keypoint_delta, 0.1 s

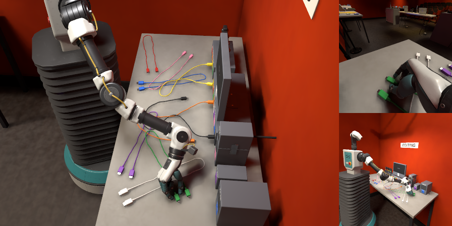R 21 1074 579, 30 83 -47, -84 0 -54, 12, tips 15 28 124, 15 66 126, 6 44 75, -10 40 66, -22 39 59. Base. Camera 1089, 0 73 68, 100 0 0

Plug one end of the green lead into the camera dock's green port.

R500501500495501496505501503t500506500i501494500m500500500r500500500l500500500 B500500500
